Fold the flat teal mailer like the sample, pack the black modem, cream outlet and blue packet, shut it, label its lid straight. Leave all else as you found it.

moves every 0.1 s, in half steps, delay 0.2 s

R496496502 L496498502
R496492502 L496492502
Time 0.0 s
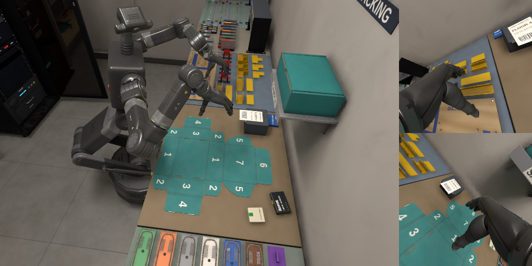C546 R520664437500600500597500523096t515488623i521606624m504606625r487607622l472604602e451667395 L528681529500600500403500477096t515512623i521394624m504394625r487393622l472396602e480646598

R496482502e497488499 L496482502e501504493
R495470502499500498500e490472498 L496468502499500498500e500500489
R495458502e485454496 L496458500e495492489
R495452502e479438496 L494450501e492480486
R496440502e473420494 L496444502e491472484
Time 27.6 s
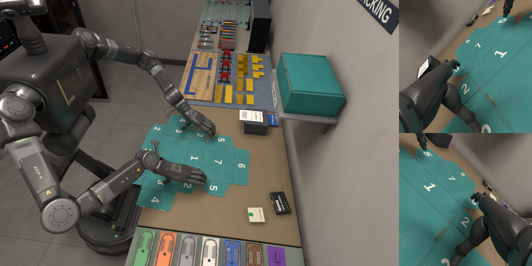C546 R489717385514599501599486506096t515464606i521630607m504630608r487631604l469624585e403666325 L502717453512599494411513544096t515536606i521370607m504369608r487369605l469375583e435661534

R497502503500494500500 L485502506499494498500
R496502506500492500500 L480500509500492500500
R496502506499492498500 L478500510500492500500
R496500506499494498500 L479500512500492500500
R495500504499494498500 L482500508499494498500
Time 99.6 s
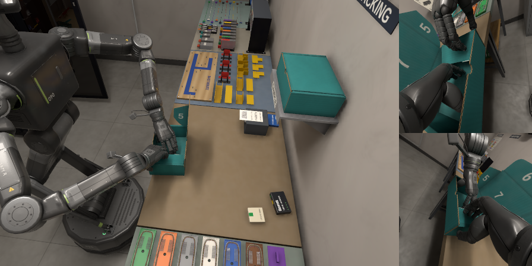C546 R458702400507597521529478593049t513514624i521578625m504578625r488578622l472580609e387659325 L463716431501600499450501586092t517505624i521397625m505397625r487397622l472398603e434638524

Rt502499500i500501500
Lt497500500
R508504499498494501500t501504500i500499500r500496500l500495500
R523510497498482501500t501508500i500496500m500498500r500495500l500494500
R533512496496474502500
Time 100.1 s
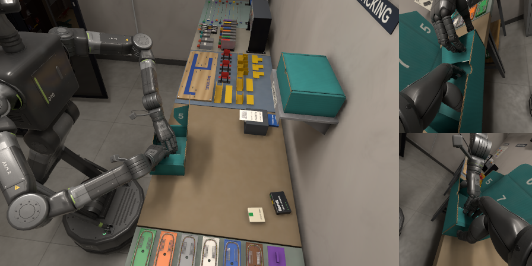C546 R459703400507597522526477594048t515515624i521578625m504578625r488578622l472580609e388659326 L463716431501600498450502586092t516504624i521397625m505398625r487397622l472398603e434638524

R538514496496470502500t500505499r500499500 Lm500504501
R530518500490476502500t500506499i500497500m500496500r500499500
R518528501475488502500r500499500l500497500
R505534502464498503500i500496500 Lm500503501
R502536504460500503500t499504500i500496500m500498500r500499500l500497500
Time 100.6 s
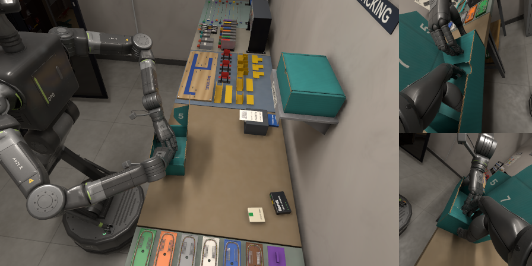C546 R466706399501598518506482598038t516522624i521574625m504576625r488574622l472575609e399658335 L463716431501600498450502586092t516504624i521397625m504398625r487397622l472398603e434638524

R499530503464500503500i500496500m500498500 Lt497500500
R501520502472500501500t500503500i500496500m500497500r500499500l500498500
R500510500482500499500t500505499i499495499m500497499l500497500
R499502498491500500500t500507498m500496499r500499500
R499498494t500508498i500495499r500499500l501498500
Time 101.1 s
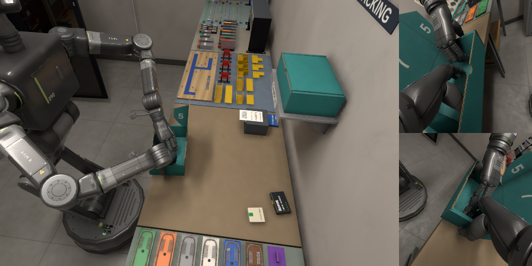C546 R466714398499599488506512599030t515526624i521570625m504572625r488573622l472570609e405656339 L463716431501600498450502586092t516504624i521397625m504398625r487397622l472398603e434638524

Rt501508498m500497500r500498500
R499500494t501508499i500493499m500496500 Lm500502501
R499500494t501508498i500492498m500495499r500498500l500499500
Rt501509498i499491498m500494499 Lt496500499
R499498494t501510497i499490498m500494498r500497499
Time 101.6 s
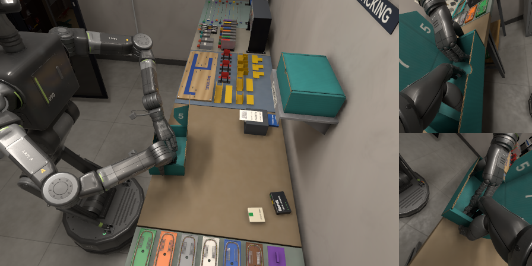C546 R466714398499599486506514599026t515530623i521570625m504571625r488571622l473568609e404655339 L463716431501600498450502586091t516504625i521397625m504398625r487397622l472398603e434638524

R499496492502500499500t501511497
R500494491511500500500t501512497i500489498m500493498 Lm499503501
R500490491520502500500t501512496i500488497
R500486489528502499500t501514496i500486497m500491498l500498500 Lt497500500
R500484489533502496500t501515495i500485496
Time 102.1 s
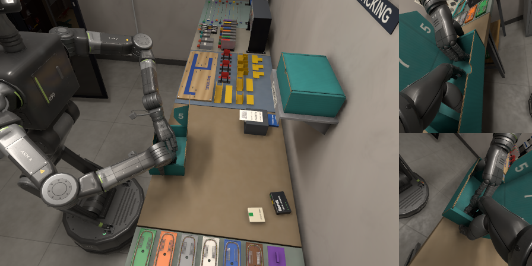C546 R466713397499600491505509599024t515532623i521570625m504571625r488570621l473567609e403656337 L463716431501600498450502587092t515504624i521397625m504397625r487397622l472398603e434638524

R500482489535500495500t502516495m500491497r500498500l500498500
R500482491530500498500t502518494i499485496m501490497r500498500
R502484495521500497500t502519493i499485496r500498500l500498499 Lt498500500
R503486497513502499500t502520493i499485496r500498500l500497499
R501488497508502499500t502521492i499485495m500492497r500498500 Lm499502501
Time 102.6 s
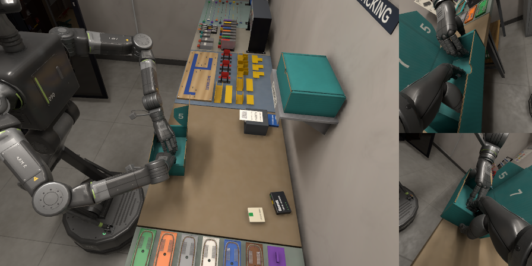C546 R466712396500599517505483598017t515534623i521565625m504566625r488568621l472566609e397661335 L463716431501600498450502587092t515505624i521397625m504398625r487397622l472398603e434638524

R502488499508502499500t502522491m500492497r500498500 Lt499499500
R500490500t503523490i499486495m500492497r500497499l501498500
R500490500504500498500t503524490i499486495l501497500 Lm499502501
Rt503525490m500493498r500498500
R499492503502500499500t503525489i500487495
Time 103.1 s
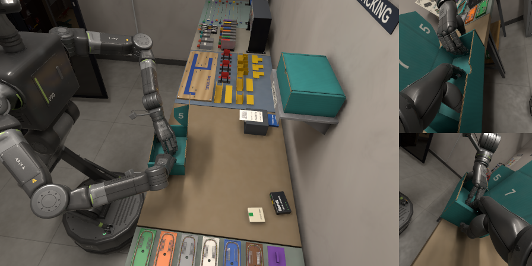C546 R466711396501597523506477597010t515537622i521560624m504561624r488564621l472565609e396662335 L463715431501600498450503587092t514505624i521397625m504398625r487397622l472398603e434638524

Rt504526488i500487495m500494498r500498500l500497499 Lt500499500
Rt504527487m500493498r500497500
Rt504528487i499486495l500497499 Lt501500500
R500492504503500501500t504530485i499485494m500492497r500498500 Lm500502502
R499492503504500500500t505531484i499484494r500497499l501497500e500496496
Rt505532483i499483493m501491496r500497499
